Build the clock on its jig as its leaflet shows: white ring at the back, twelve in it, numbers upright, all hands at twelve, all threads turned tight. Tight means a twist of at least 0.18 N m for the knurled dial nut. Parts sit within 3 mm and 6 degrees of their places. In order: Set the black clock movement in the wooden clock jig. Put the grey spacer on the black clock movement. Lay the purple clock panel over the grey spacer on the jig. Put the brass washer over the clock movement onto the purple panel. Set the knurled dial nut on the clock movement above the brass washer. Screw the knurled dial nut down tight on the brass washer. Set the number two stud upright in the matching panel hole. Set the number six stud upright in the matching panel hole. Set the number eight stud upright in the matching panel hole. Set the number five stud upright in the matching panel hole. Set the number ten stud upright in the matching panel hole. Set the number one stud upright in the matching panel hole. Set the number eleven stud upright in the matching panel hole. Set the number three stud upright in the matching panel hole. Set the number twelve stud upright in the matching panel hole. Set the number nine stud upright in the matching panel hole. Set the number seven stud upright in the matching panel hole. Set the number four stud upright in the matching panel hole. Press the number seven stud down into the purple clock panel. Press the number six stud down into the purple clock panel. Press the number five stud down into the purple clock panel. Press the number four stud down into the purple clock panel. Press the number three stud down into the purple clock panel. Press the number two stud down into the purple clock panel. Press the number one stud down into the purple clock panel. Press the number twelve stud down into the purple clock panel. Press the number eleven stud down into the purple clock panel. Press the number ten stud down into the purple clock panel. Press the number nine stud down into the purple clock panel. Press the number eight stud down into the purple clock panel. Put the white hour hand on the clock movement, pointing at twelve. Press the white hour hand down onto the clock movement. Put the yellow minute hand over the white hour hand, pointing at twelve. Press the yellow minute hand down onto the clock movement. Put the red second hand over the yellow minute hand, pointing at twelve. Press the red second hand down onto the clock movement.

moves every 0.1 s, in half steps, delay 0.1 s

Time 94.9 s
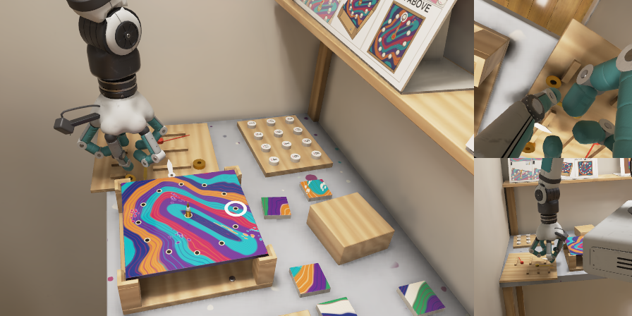C536 R456617400500600500522500598020t500500647i526491608m516522609r484522609l474492608e430461367

R501506498
R503514499
R503520499
R503522499
R502518496
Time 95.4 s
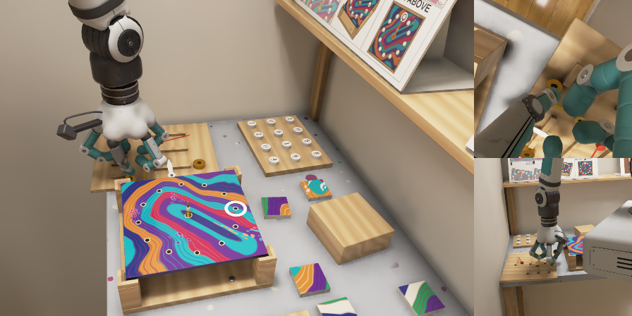C536 R456620400500600500522500598020t500500647i526491608m516522609r484522609l474492608e431463369

R501514498
hold
R499502497
R501504498
R504506497
R508506497t500497501
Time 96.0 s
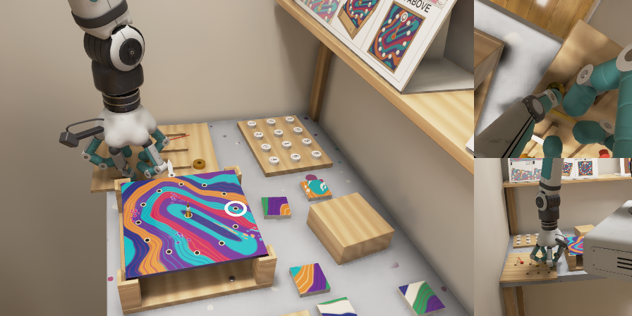C536 R456623400500600500522500598021t500502646i526491608m516522609r484522609l474492608e433466370

R510504498
Rt500495503
hold
R501494498
R501484498t500493504
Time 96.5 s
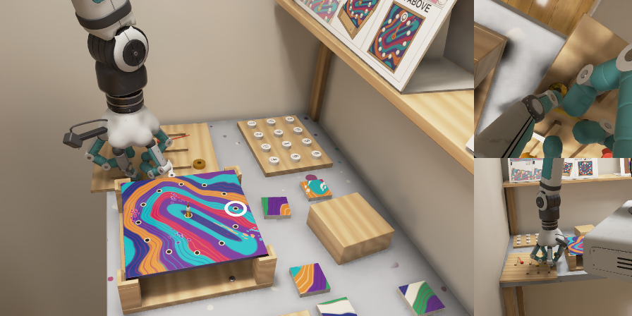C536 R458623400500600500522500598022t500503645i526491608m516522609r484522609l474492608e434466370

R500468496
R500454496t500501500
R499460497
R500474500t500503498
R500486500t500501499
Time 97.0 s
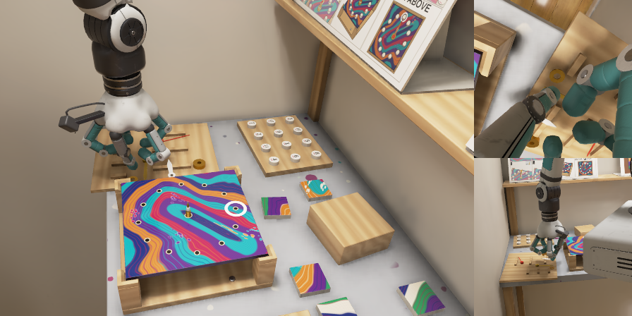C536 R458615400500600500522500598020t500499647i526491608m516522609r484522609l474492608e430461366

R501494498
hold
hold
R501488498
R500474500
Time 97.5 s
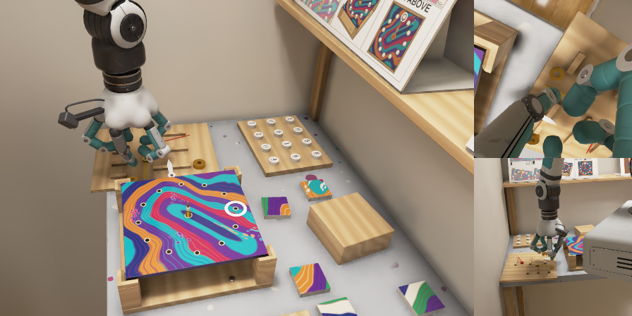C536 R458614400500600500522500598020t500500647i526491608m516522609r484522609l474492608e429460365

R499456497
R499444497
R499452497
R498468499
R500484500
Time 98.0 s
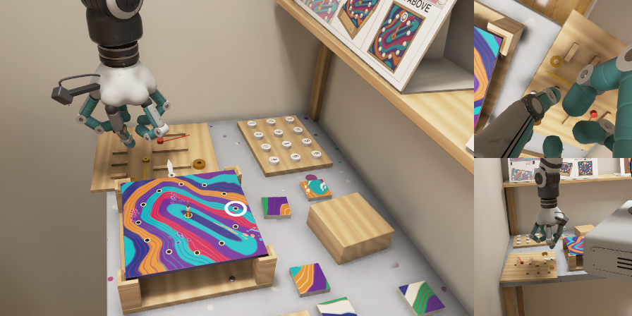C536 R458602399500600500522500598020t500500647i526491608m516522609r484522609l474492608e424454359

hold
hold
hold
Ri500500501l500500501
Rt500487505i506498513m502503511r498503511l494498513
Rt500457510i532490533m512516530r488516530l469490533
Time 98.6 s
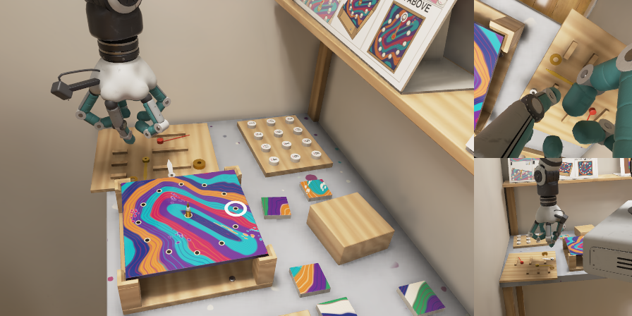C536 R458601400500600500522500598020t500499647i526491609m516522609r484522609l474492609e423453358

Rt500434506i565479530m528537537r473538537l438480532
Rt500429494i574476508m533545524r468545524l429476510
Rt500453491i556482488m523531508r478531508l446482490
Rt500476492r490514499l471490485
Ri510497492m505507499r495507499
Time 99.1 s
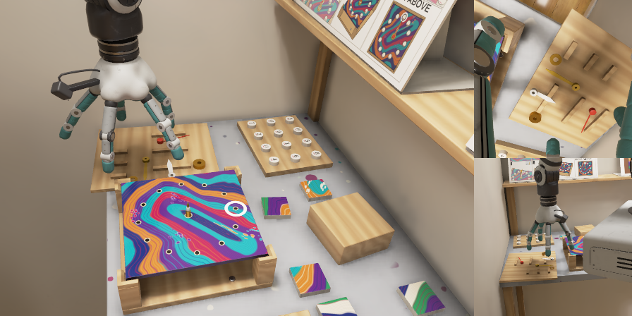C536 R458601400500600500522500598152t500415649i607465634m549568648r451568648l395466636e423453358

Rl495498495
Rt500504499m499499499r501499499
R499498497500504500500t500508500m496494500r504494500l499500499
R499500497500510500500t500510500m494492500r506492500
R499502497500520500500t500510500m494492499r506492499
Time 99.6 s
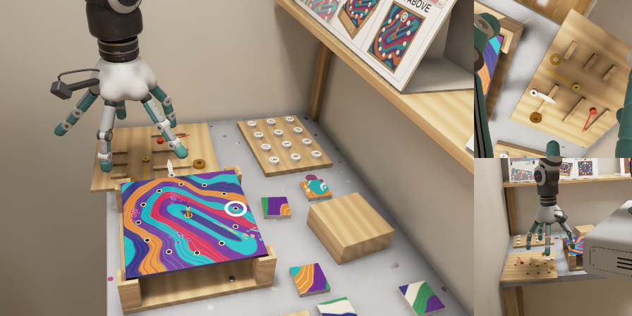C536 R458601400500600500524500597151t500417647i610464632m549567647r451568647l390464632e423453358

R501504498500530500500t500508500m494492500r506492500
R501506498500534500500t500506500m494492500r506492500
R499506497500536500500t500505500m494492500r506491500
R499506497501538498500t500506500m493491500r507491500
R499506497501538498500t500507500m493491500r506491500
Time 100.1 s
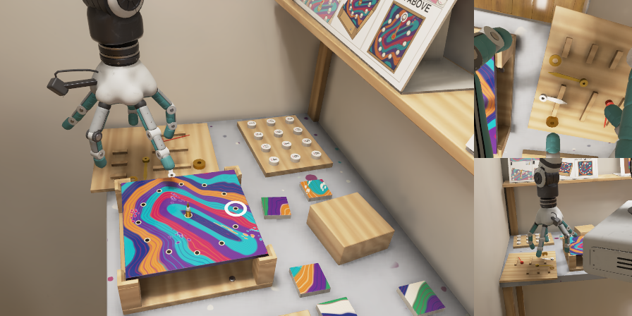C536 R458603400500600499551500586121t500429647i610464632m540555647r461554647l389464631e424454359

R499506497502538501500t500508500m493491500r506491500
R499506497502538501500t500508500m494491500r507491500
R499506497500538500500t500508500m494491500r507491500
R499506497500536500500t500508500m493491500r507491500
R499504497500536500500t500508500m493490496r507490496
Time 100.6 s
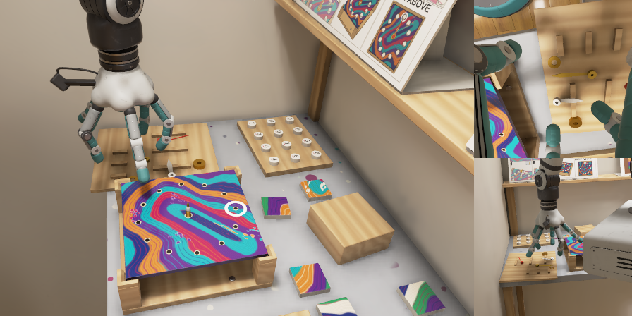C536 R458605400500600500578500562090t500441647i610464632m530541647r470541647l389464631e425454360

R499504497500538500500t500509500m493490492r507490492
R499506497500538500500t500510500m493491489r506491489
R500506500500538500500t500510497m494492490r506492490
R500506500500538500500t500510493m494492493r506492493
R499506497500538500500t500511490m494492497r506492497
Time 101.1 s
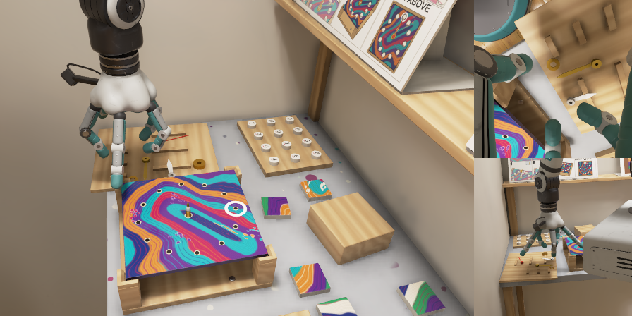C536 R458607400500600500595500531056t500457645i610464632m519526635r481526635l389464631e426456361

R497506496500536500500t500510489r504495499
R499506497500536500500t500510493m497495500r503496500
R499506497501538498500t500509497m497496500r503496500
R499506497503538499500t500508499
R499506497502538501500t500506500
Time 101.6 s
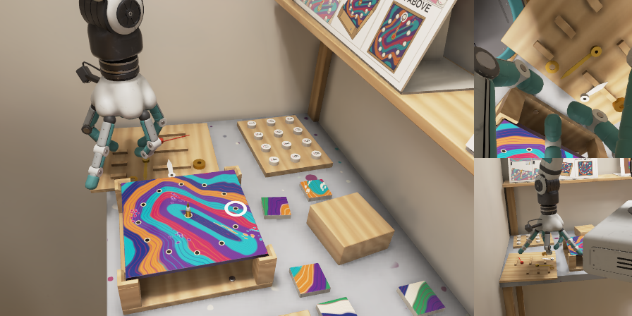C536 R457609400500600500600500496031t500473633i610464632m513518633r487518633l389464631e427457362

R501506498500538500500t500505500
R501506498500538500500t500502499m499499499r501499499
R499506497500536500500t500503497i501500499m498497498r502497498l500500499
R499506497500536500500t500502500i504499496m500499500r500499500l497499497
R498506499500538500500i504499496r500500501
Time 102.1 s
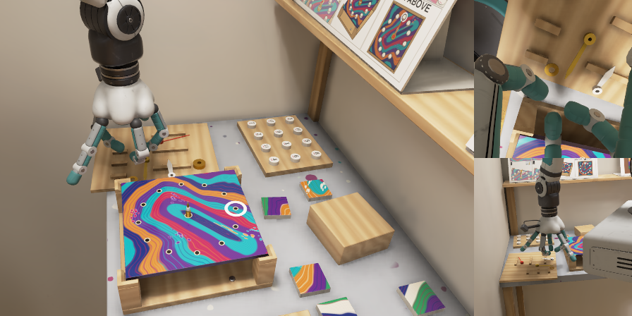C536 R457611400500600500592500462023t500479631i610464632m511515632r489515632l390464632e428458363

R498506499500538500500t500500501i504499496m501501501r499501501l496499496
R499504497500538500500l497499497
R499504497500538500500
R499506497500538500500i502499498
R499506497500536500500
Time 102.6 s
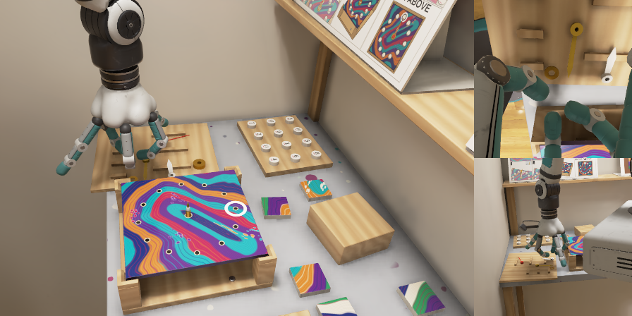C536 R457613400500600500573500432024t500480633i610464631m512516633r488516633l389464631e428459364

R499506497500536500500i503499497
R499506497501538498500
R498506499501538498500
R498506499500538500500
R501506498500538500500
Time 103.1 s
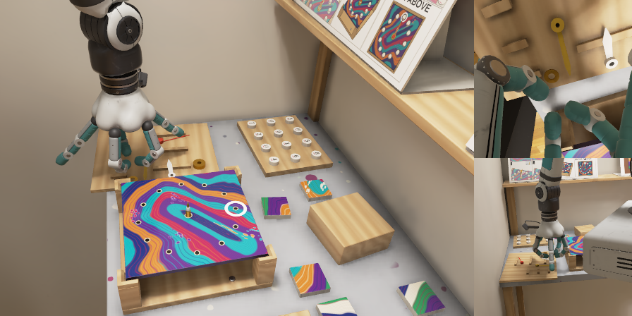C536 R457615400500600500545500411024t500480632i611464631m512516633r488516633l388464630e429460366

R501506498502538501500
R499508497502536501500
R499508497500536500500
R499510497500536500500
R498510499500534500500
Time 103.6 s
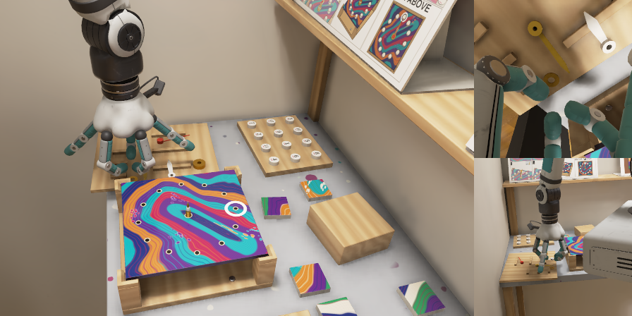C536 R457617399500600500511500401024t500480632i611464631m512516633r488516633l388464630e430462367

R500510500500528500500
R501508498500516500500
R499506497500508500500
R499502497
hold
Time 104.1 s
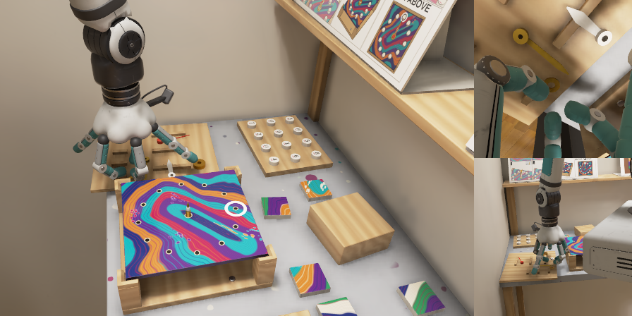C536 R457620399500600500493500400024t500480632i611464631m512516633r488516633l388464630e432463368

hold
R500510500
R497520501
R497524501
R498524499
R501522498
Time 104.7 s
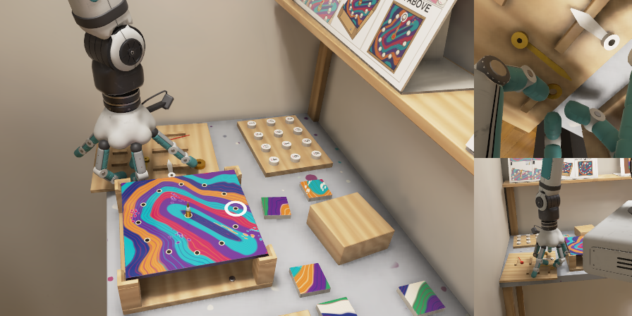C536 R456624400500600500493500400024t500480632i611464631m512516633r488516633l388464630e433466371

R501516498
R500508500
hold
hold
Rt500503500i502499498m498498500r502498500l499500499
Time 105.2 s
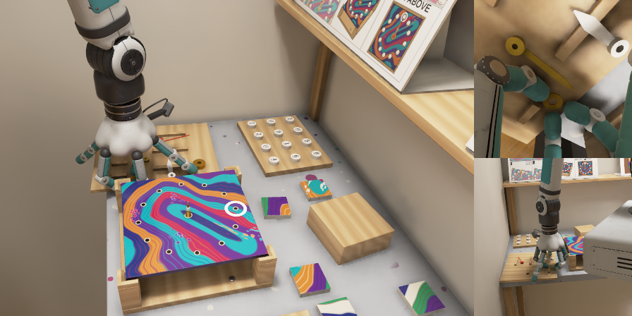C536 R456627400500600500493500400023t500480632i611464631m512516632r488516632l388464630e435469373

Rt500504501m497496501r503496501
R499502497t500504501
Rt500504501m498496501r502496501l498499498
Rt500504500m497496500r503496500
Rt500501500m499500500r501500500
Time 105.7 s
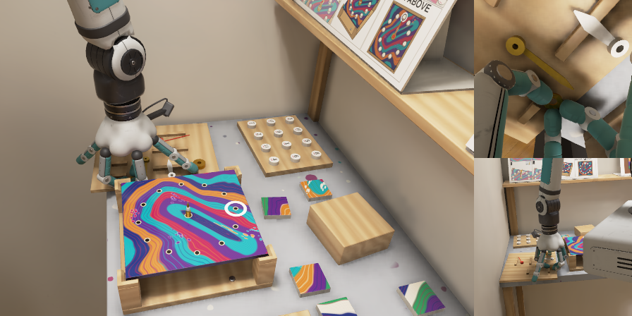C536 R456627400500600500493500400013t500485633i612464630m509512633r491512633l389464631e435469373

Rt500502498i500500499m499498498r501498498l499500499
Rt500503497i497501503m498497497r502497497l503501503
Ri494502505l506502505
Ri495502504l506502505
Ri495502504m498498498l505501504
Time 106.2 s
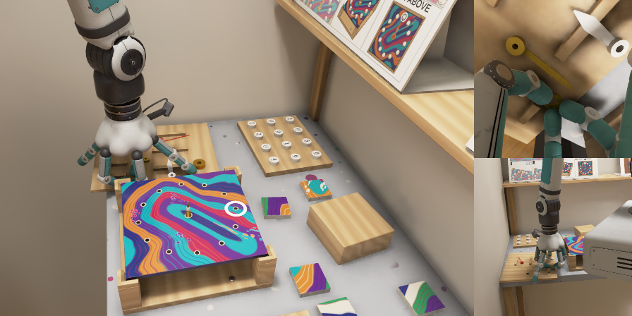C536 R456627400500600500493500400013t500485632i608465633m509512632r491512632l394466635e435469373

Ri494502505
R499504497500500500500
Ri494502505l501500500
hold
R499498497i496501503r502498499
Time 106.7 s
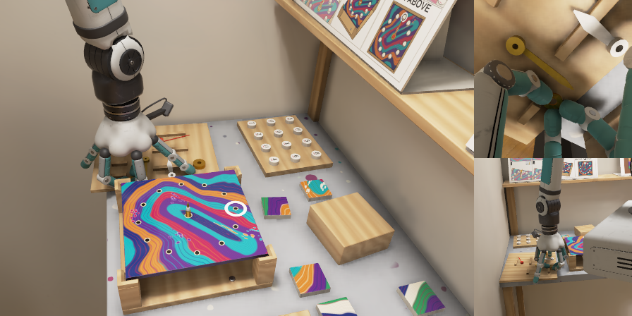C536 R456627400501600500493500400013t500485632i606465635m509512632r491512632l398467639e434469373

R499490497t500502499i497501502m499498499l503501502
R499478497t500501499i499500501m499499499r501499499
R499466497i502499498l500501500
R509450485500496500500i505498496l497500498
R528432464500492500500l496499497
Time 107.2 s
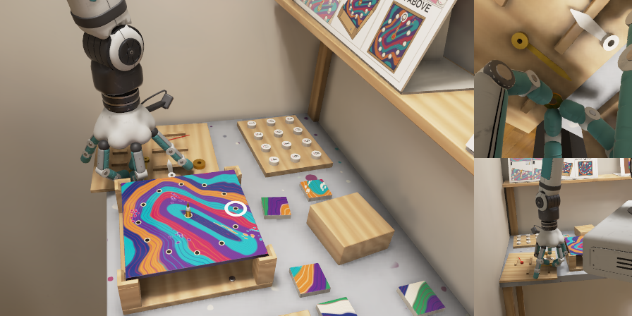C536 R457622400501600500494500400013t500485632i603466638m509512632r491512632l400468640e433465370

R548430441500486500500
R564448420499480502500i503499497l497499498
R575464407499478502500
R578470404500478500500
R574470409498478499500
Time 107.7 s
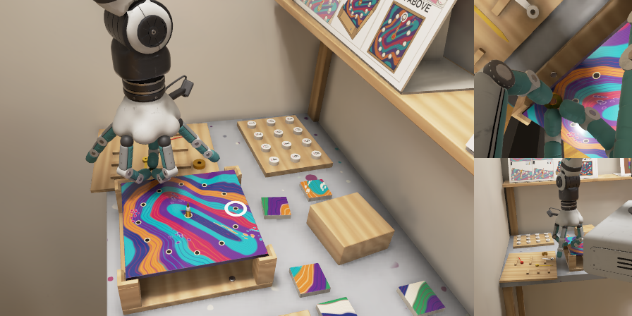C536 R472607381500600501510501400013t500485632i604466637m509512632r491512632l396466636e433455353

R567472414498480499500
R554484433498484499500
R535496454498488499500
R520504476
hold
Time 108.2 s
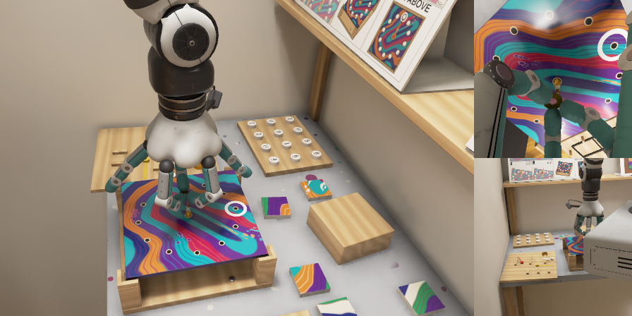C536 R486603363500600501524501403013t500485632i603466637m509512632r491512632l395466636e437454341

hold
hold
hold
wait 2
R497498501
hold
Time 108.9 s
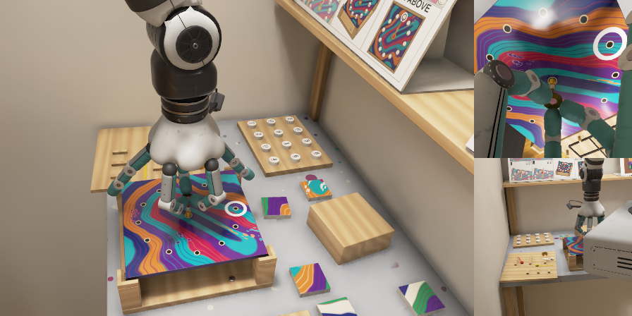C536 R487604363500600500524500403013t500485632i603466638m509512632r491512632l395466636e438454341

hold
hold
R498508499
R498516499
R500520500
R500520500
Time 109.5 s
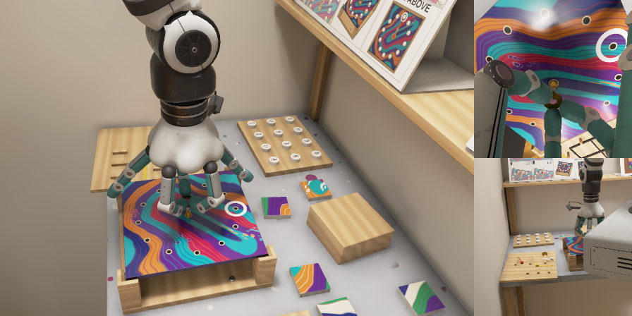C536 R486605363500600500524500403013t500485632i603466638m509512632r491512632l395466636e439455342

R498520499
R499520497
R499518497
R498516499
R500508500
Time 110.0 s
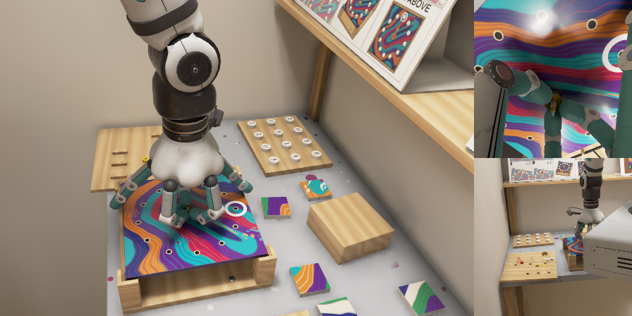C536 R487611363500600500524500403013t500485632i603466638m509512632r491512632l395466636e443458344

hold
hold
hold
Ri501500500m500499500
Rt500499500m500499500r500499500
Rm500501500r500501500
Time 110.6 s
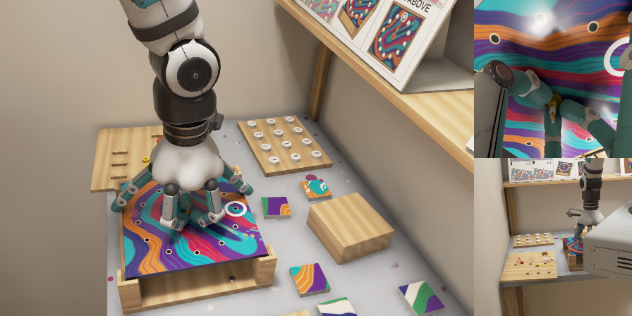C536 R487612363500600500524500403013t500485632i604466637m509512632r491512632l395466636e444459344

Rt500499500m501501500r499501500
Rt500499500m501502500r499502500
Rt500498500r498502500
Rt500495500m503504500r497504500l499500500
Rt500494500i504499497m504505500r496505500l496499497
Ri506498495m503505500l494498495
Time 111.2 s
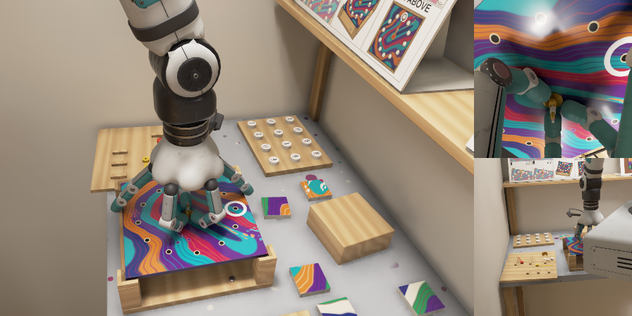C536 R487612363500600500524500403019t500482632i604466637m510514632r490514632l395466636e444459344

Ri506498494l495498495
Ri505498496l496498496
Rl497499497
hold
Ri502499498
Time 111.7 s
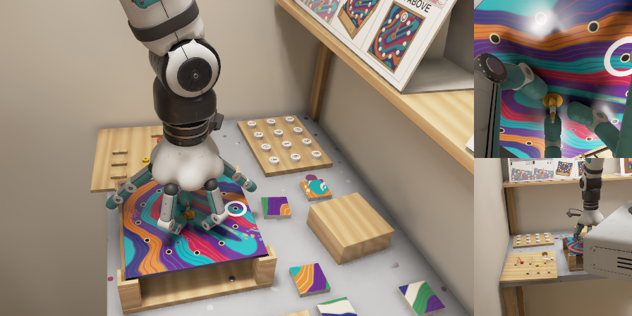C536 R487612363500600500524500403029t500477632i611464631m513519632r487518632l388464630e444459344

R498490499
R498474499i501500499
R498460499
R499456497
R499466497
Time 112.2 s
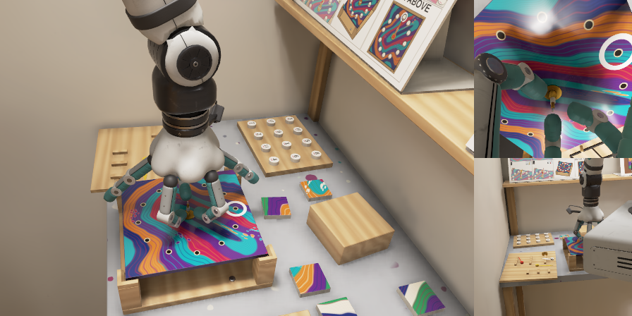C536 R487608363500600500524500403029t500477632i612463629m513519632r486518632l387464629e441456343

R498484499
R498496499
hold
hold
R498494508500482500500t500497500m502502500r498503500
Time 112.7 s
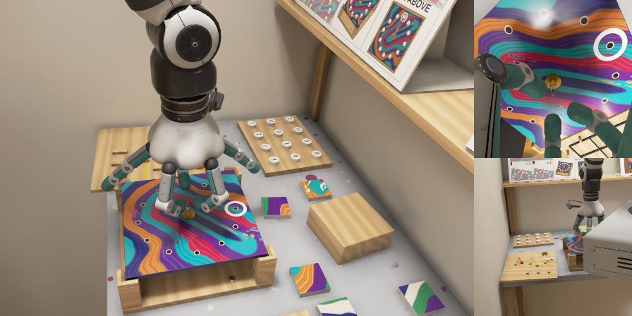C536 R487603363500600500524500403029t500477632i613463629m513519632r486518632l387464629e438454341

R499490517500462500500
R499494530500438500500
R499502539500420500500
R499508544500412500500
R499510544500412500500
